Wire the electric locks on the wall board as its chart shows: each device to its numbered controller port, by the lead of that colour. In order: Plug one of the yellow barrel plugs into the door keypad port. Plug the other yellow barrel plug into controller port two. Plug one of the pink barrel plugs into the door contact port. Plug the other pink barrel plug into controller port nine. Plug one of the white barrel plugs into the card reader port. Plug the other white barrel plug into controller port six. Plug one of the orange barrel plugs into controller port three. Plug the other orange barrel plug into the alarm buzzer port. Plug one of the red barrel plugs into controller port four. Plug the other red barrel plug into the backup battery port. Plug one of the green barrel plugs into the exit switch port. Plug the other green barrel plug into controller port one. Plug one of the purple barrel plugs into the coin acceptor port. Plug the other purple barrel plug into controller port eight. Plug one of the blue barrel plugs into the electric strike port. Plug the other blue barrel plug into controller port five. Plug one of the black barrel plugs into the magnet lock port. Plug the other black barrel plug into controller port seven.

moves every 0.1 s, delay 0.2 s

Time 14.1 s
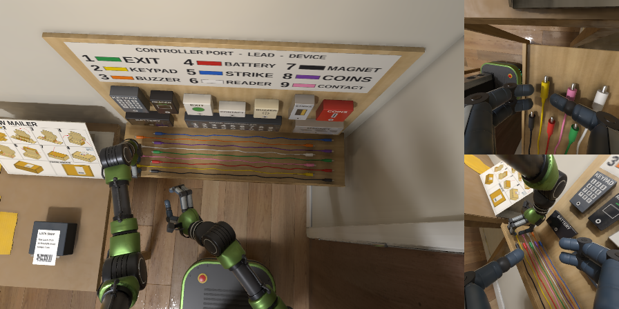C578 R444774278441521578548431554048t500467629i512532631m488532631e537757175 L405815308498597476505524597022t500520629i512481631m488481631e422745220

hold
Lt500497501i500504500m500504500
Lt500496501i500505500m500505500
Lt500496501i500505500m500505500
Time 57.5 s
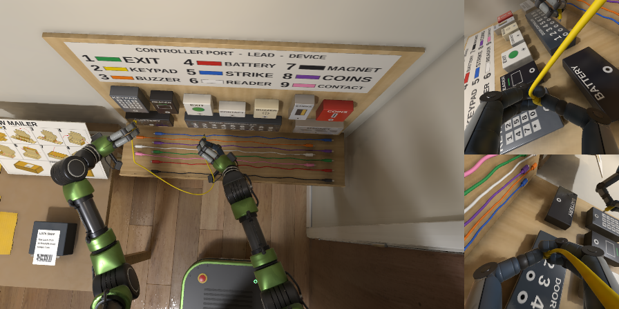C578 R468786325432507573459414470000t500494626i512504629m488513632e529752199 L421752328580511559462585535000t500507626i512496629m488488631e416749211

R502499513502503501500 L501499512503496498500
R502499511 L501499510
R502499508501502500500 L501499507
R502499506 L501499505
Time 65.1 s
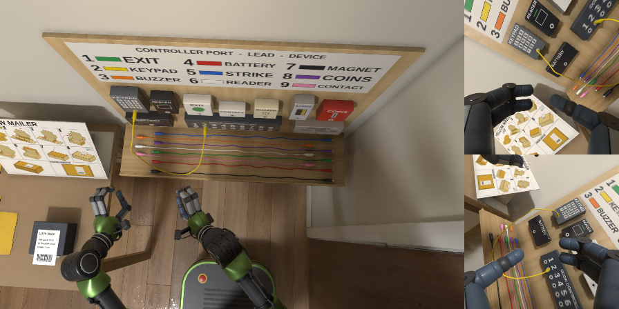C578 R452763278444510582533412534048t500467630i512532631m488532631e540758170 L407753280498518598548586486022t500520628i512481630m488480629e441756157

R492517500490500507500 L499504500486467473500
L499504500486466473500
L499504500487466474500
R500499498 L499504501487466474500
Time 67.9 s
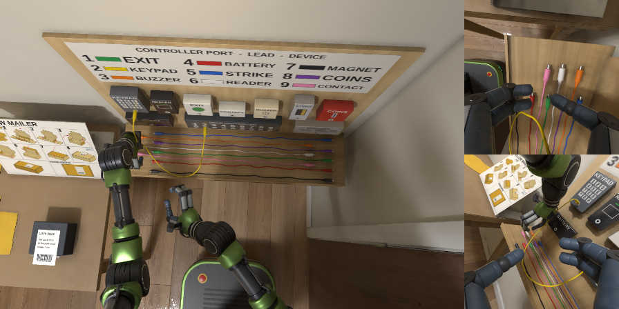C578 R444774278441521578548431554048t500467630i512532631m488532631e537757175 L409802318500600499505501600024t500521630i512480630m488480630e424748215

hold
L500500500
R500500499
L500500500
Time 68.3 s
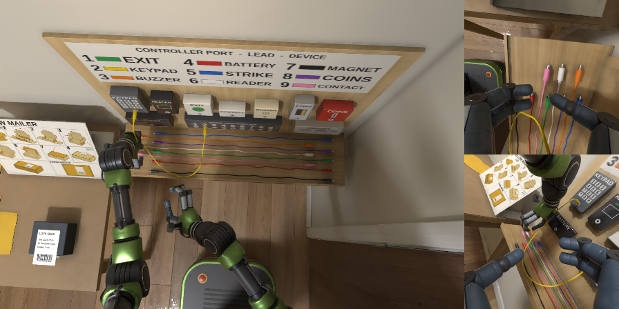C578 R444774278441521578548431554048t500467630i512532631m488532631e537757175 L409803318500600500505500600024t500521630i512480630m488480630e424748215

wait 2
R501499499 L501499499
hold
L499503500500502500500t500499500i500501500m500501500
L496511502500505500500
L494518503500507500500
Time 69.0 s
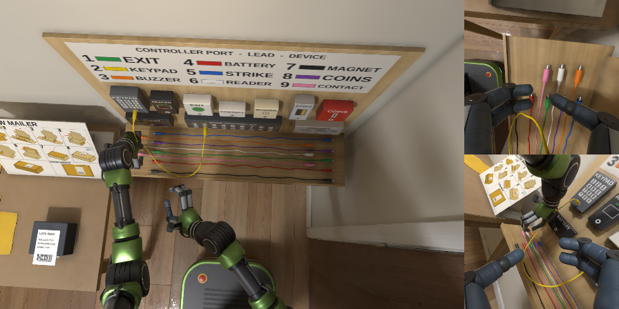C578 R444774278441521578548431554048t500467630i512532631m488532631e536757175 L409803318500600500506500600024t500521630i512480630m488480630e424748215

L495521502501506500500
L496520501501504500500
L498517499
R501499499 L500514499
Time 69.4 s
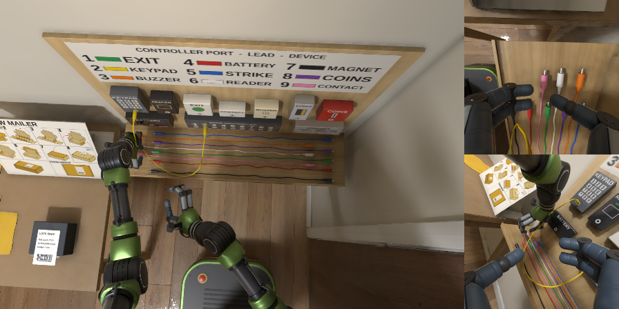C578 R444774278441521578548431554048t500467630i512532631m488532631e537757175 L407810319500600500513500599022t500520630i512481630m488481630e422747217

L501513499
L501512499
L501511499
L501509499
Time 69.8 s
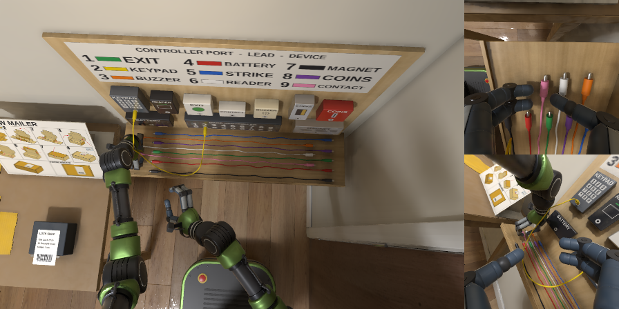C578 R444774278441521578548431554048t500467630i512532631m488532631e537757175 L407815319500600500513500599022t500520630i512481630m488481630e422746217

hold
hold
hold
Lt500501500
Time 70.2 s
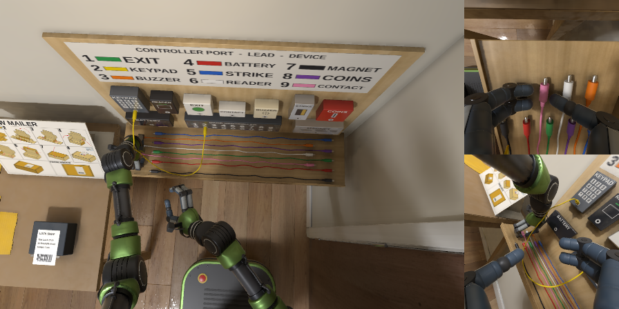C578 R444774278441521578548431554048t500467630i512532631m488532631e537757175 L407817319500600501513499599021t500519629i512481630m488481630e422746218

Lt500496500i500505500m500505500
hold
Lt500496501m500505500
Lt500496501i500505500m500505500
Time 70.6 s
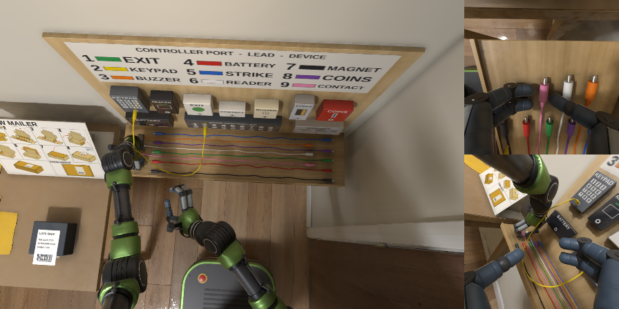C578 R444774278441521578548431554048t500467630i512532631m488532631e536757175 L407817319500600501513499599016t500517629i512484630m488484630e422746218

Lt500496500m500505500
Lt500495500i500505500m500505500
Lt500498500i500505500m500505500
Lt500501500i500501500m500500501
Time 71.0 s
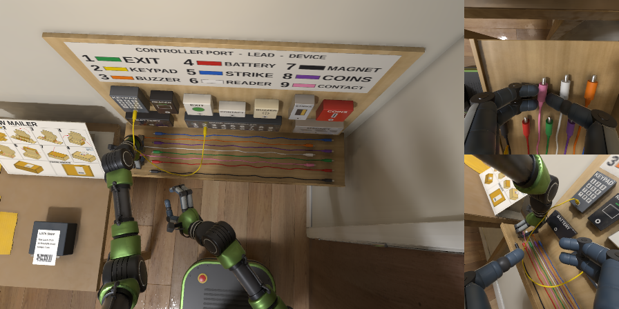C578 R444774278441521578548431554048t500467630i512532631m488532631e537757175 L407817319500600501513499599008t500513629i512488630m488489630e422746218

Lt500498499i500501499m500501499
Lt500496498i500502498m500501498
hold
Lt500497499
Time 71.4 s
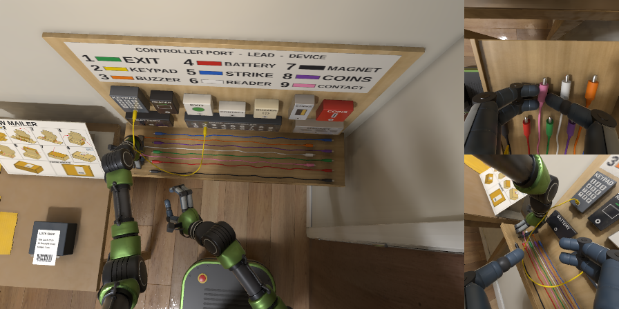C578 R444774278441521578548431554048t500467630i512532631m488532631e537757175 L407817319500600501513499599006t500513629i512489630m488490630e422746218

L500499498
L500495498
L500492498
L501488498
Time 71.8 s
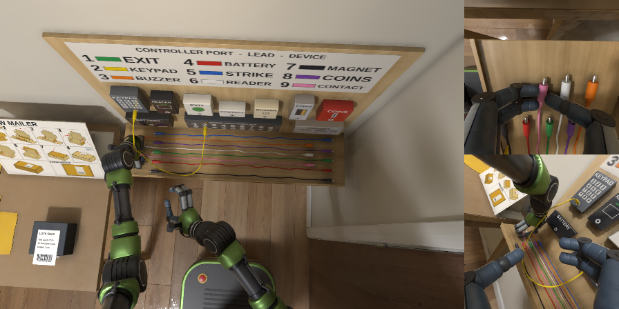C578 R444774278441521578548431554048t500467630i512532631m488532631e536757175 L407817319500600501513500599006t500513629i512489630m488490630e422746218

L500485497500500502500
L500480494500501505500
L499475491501501508500
L498471489502502511500
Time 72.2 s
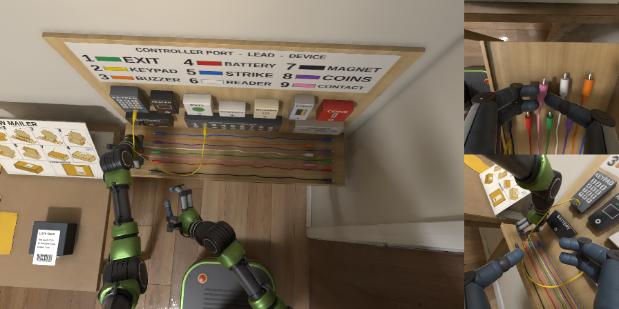C578 R444774278441521578548431554048t500467630i512532631m488532631e537757175 L407812318498600500513500599006t500512629i512489630m488490630e423747216

L497468488502501513500
L497467486502502514500
L497467486502502514500
L496467486502502514500
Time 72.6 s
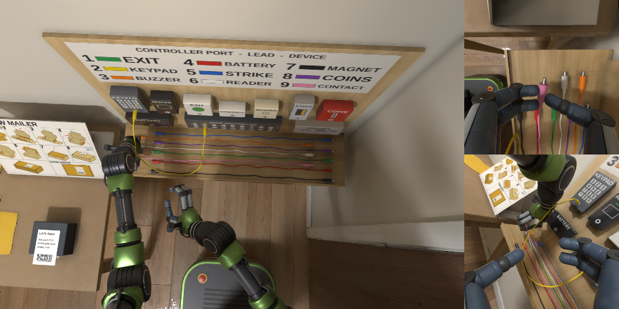C578 R444774278441521578548431554048t500467630i512532631m488532631e537757175 L406804315486599503515499599006t500512629i512489630m488490630e425749212

L497467487502501514500
L496467487503501515500
L497466487503501514500
L498463487503501514500
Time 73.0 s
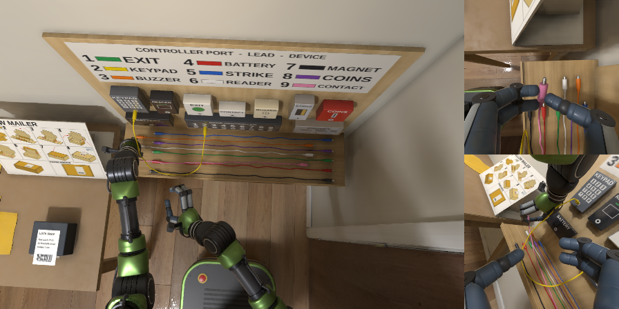C578 R444774278441521578548431554048t500467630i512532631m488532631e536757175 L404791311468595506517499598006t500512629i512489630m488490630e428752205

L499459488504501513500
L500454490505500512500
L500451491506500511500
L501450491506499511500
